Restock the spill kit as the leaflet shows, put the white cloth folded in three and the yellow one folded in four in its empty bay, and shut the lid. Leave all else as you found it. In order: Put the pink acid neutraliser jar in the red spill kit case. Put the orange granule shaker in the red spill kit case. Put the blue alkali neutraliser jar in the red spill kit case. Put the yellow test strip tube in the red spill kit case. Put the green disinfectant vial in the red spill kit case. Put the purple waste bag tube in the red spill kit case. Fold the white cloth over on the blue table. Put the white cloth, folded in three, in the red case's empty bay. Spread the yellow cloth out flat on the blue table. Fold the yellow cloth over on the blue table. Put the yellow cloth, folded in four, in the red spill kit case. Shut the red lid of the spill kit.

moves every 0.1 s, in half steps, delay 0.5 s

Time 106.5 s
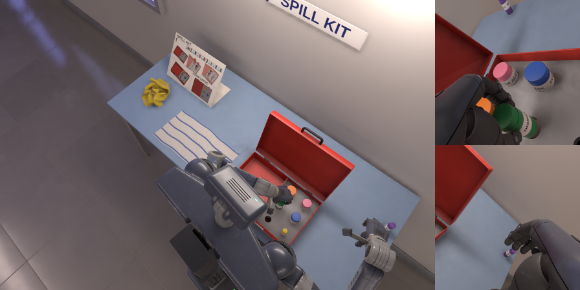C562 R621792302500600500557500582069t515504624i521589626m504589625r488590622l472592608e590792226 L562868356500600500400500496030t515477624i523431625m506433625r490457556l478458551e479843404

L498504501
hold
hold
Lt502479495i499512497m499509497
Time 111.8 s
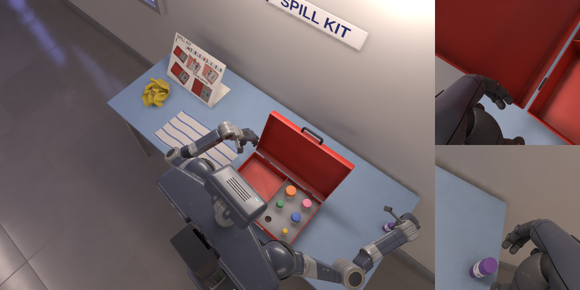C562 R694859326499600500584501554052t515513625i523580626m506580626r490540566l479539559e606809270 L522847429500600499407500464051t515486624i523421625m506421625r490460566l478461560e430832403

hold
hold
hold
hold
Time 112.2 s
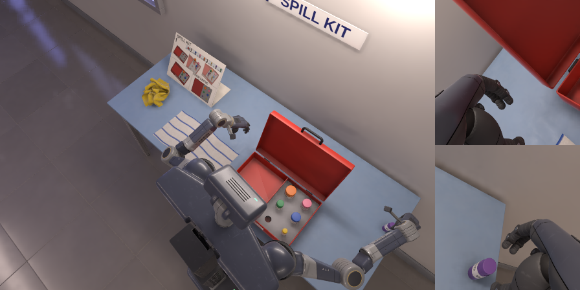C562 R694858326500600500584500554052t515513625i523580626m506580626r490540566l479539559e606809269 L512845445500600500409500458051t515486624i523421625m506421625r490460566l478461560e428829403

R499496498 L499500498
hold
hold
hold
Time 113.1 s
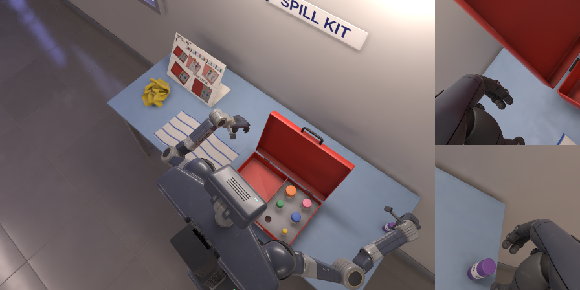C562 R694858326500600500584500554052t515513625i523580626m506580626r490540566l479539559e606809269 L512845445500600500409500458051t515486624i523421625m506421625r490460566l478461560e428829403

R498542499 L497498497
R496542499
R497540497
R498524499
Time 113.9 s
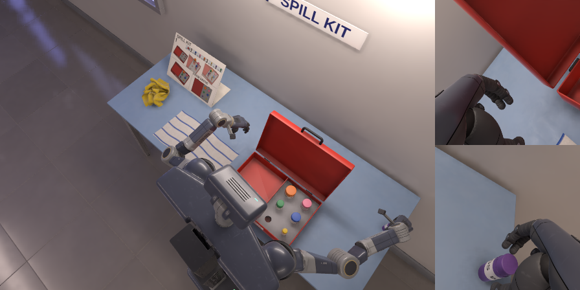C562 R696877327500600500584500554052t515513625i523580626m506580626r490540566l479539559e605813279 L512845445500600500409500458051t515486624i523421625m506421625r490460566l478461560e428829403

Ri500495500m500494500
Rt500505500i500494500m500494500
Rt500505500i500494500m500494500
Rt500505500i500494500m500494500
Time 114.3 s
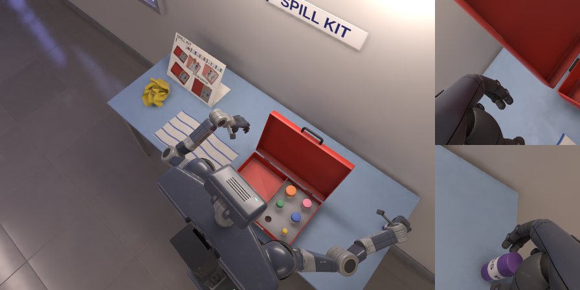C562 R696879328500600500584500554051t515513625i523580626m506580626r490540566l479539559e605814281 L512845445500600500409500458051t515486624i523421625m506421625r490460566l478461560e428829403

Rt500505500i500494500m500494500
Rt500505500i500494500m500494500
Rt500501500i500494500m500497500
Rt500503499i500498499m500498499
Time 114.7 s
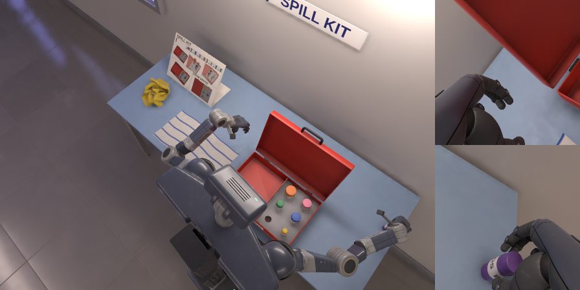C562 R696879328500600500584500554037t515520625i523573626m506572626r490540566l479539559e605814281 L512845445500600500409500458051t515486624i523421625m506421625r490460566l478461560e428829403

Rt501514496i499495498m500494497r500500499l500500499
Rt502525493i499491497m500489496r500500497l500500497
Rt503531489i498486496m499486494
Rm499485494r500500497l501501497
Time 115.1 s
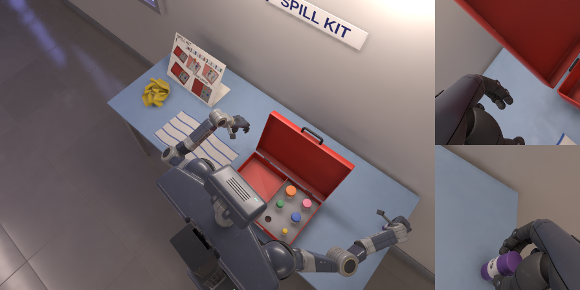C562 R696879328500600500584500554027t515524625i524566626m506566626r490540566l479539559e605814281 L512845445500600500409500458051t515486624i523421625m506421625r490460566l478461560e428829403

Rt503529490i498486495r500500497l501501498
Rt503528490i498485495l501501498
Rr500500497l500500498
R496492499
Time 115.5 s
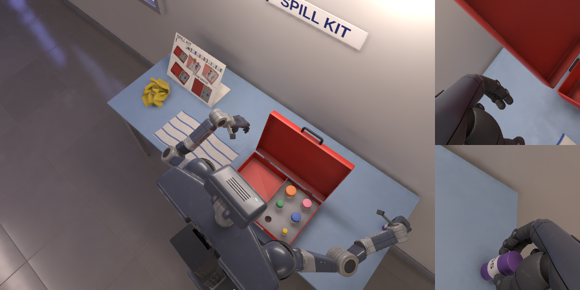C562 R696880328500600500584500554024t515526624i524565625m506566626r490540564l478539557e605814281 L512845445500600500409500458051t515486624i523421625m506421625r490460566l478461560e428829403

R496464499r500501497l500500498
R493434494e508480463
R480420482
R463424469r500501498l500501498
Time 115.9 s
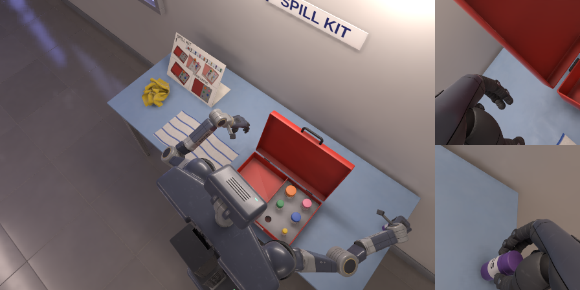C562 R696880328500600500584500554023t515526624i524565625m505565626r490540560l479541554e605814281 L512845445500600500409500458051t515486624i523421625m506421625r490460566l478461560e428829403

R448432456
R445442453
R463466469499500502500r499502499
hold
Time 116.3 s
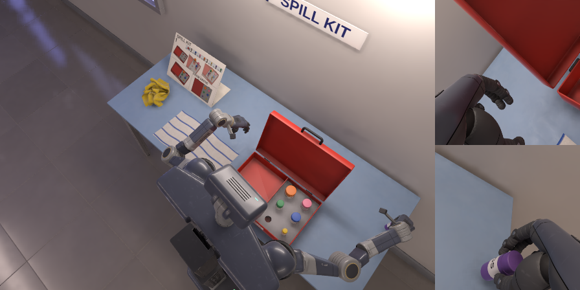C562 R694868326501600500584500554023t515527624i524565625m505565626r490541558l479541552e605812271 L512845445500600500409500458051t515486624i523421625m506421625r490460566l478461560e428829403

R498500499
hold
hold
B494504502
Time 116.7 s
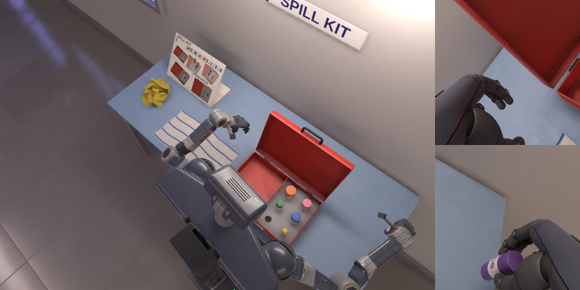C562 R685856318501600500585499553023t515527624i524565625m505565626r490542556l478541551e602813257 L512845445500600500409500458051t515486624i523421625m506421625r490460566l478461560e428829403

B483512507
B472520512
B463527515
B456532518
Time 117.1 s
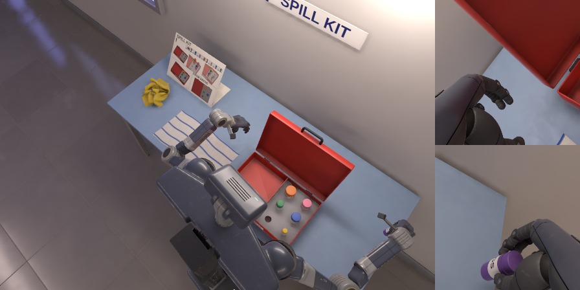C562 R684856318500600500584500554023t515527624i524565625m505565626r490543556l478542551e601813255 L513845445500600500409500458051t515486624i523421625m506421625r490460566l478461560e428829403

B452534520
B452533520
B455532518
B460528516
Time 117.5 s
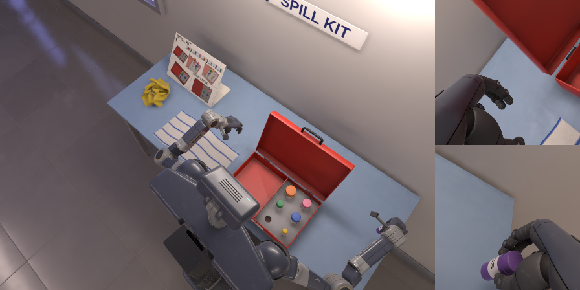C562 R674857322499600500583501556023t515527624i524565625m505565626r490543556l478542551e594813256 L499845444499600500411499455051t515486624i523421625m506421625r490460566l478461560e417829401

B468522513
B478515509
B490507505
hold
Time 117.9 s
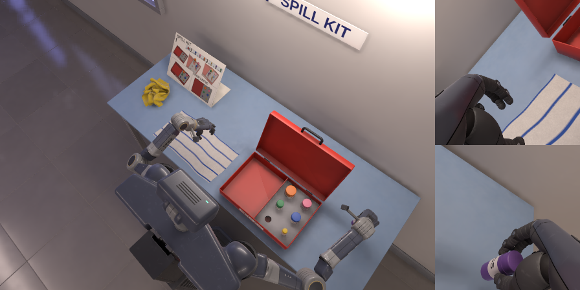C562 R645856330500600500579500561023t515527624i524565625m505565626r490543556l478542551e571813261 L463845442500600500413500450051t515486624i523421625m506421625r490460566l478461560e387829394

hold
hold
hold
hold
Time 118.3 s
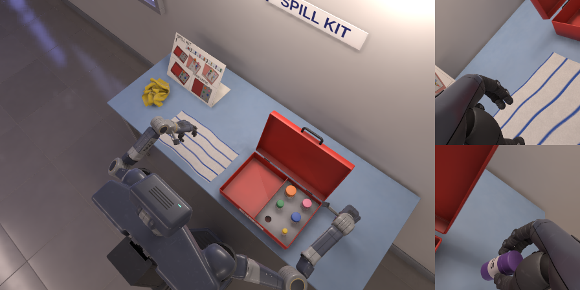C562 R628855334500600500577500563023t515527624i524565625m505565626r490543556l478542551e556813263 L443845440500600500415500447051t515486624i523421625m506421625r490460566l478461560e366829389

R492494498
hold
hold
hold
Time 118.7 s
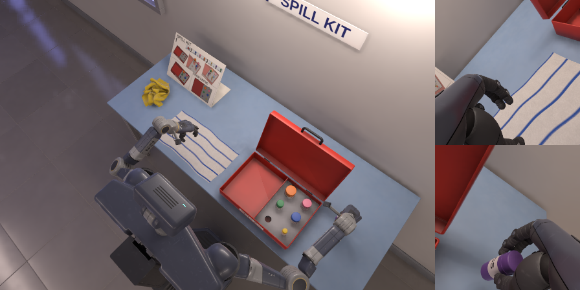C562 R631857335500600500577501564023t515527624i524565625m505565626r490543556l478542551e555813263 L445845440499600500415499447051t515486624i523421625m506421625r490460566l478461560e365829388

R458492501500488500500
R416482501500474500500
R402480501500470500500
R402482501500470500500e478518460
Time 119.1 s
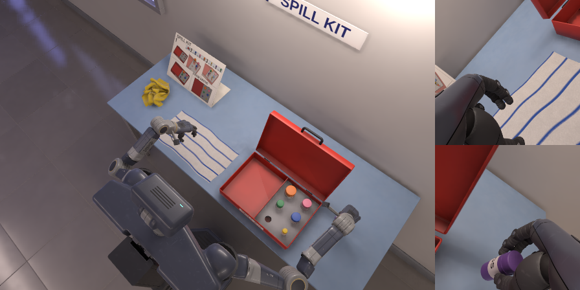C562 R629856335500600500577500564023t515527624i524565625m505565626r490543556l478542551e555813263 L443845440500600500415500447051t515486624i523421625m506421625r490460566l478461560e365829388

R403486504499468502500e479514465
R403488504499468502500e480514469
R403492504501470502500e479516473
R403494504501470502500
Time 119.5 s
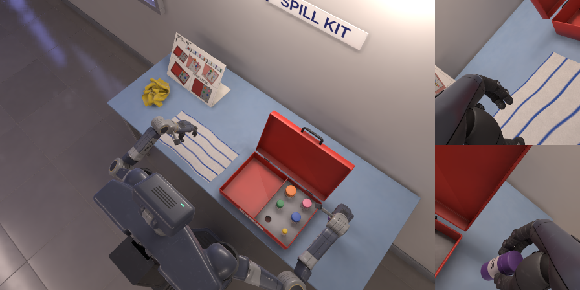C562 R619854335500600500569500572023t515527624i524565625m505565626r490543556l478542551e553816258 L444845440500600500415500447051t515486624i523421625m506421625r490460566l478461560e365829388

R402498501499468502500
R404504502500468500500
R405508504500470500500e479518486
R403512504499470502500e481514486
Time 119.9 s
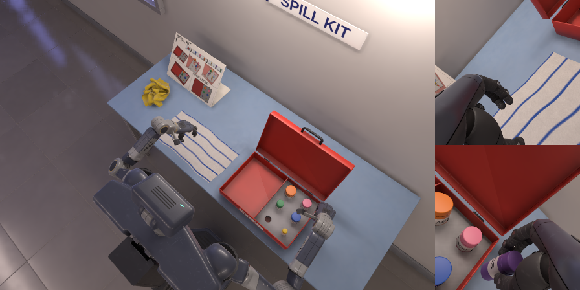C562 R595851336501600500548500588023t515527624i524565625m505565626r490543556l478542551e546821248 L444845440500600500415500447051t515486624i523421625m506421625r490460566l478461560e365829388

R404514502499470502500
R406516502499470502500
R408516503499470502500
R414514503500472500500
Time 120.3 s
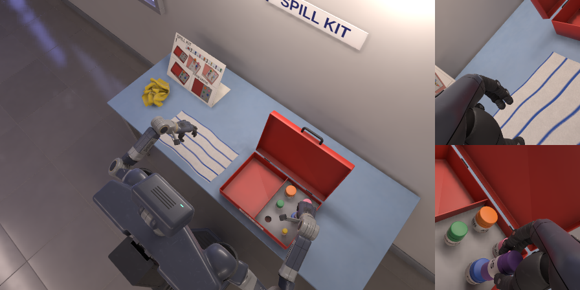C562 R576851337501600500528500596023t515527624i524565625m505565626r490543556l478542551e542825245 L444845440500600500415500447051t515486624i523421625m506421625r490460566l478461560e365829388

R448508500500482500500
R484502498
R499500498
hold
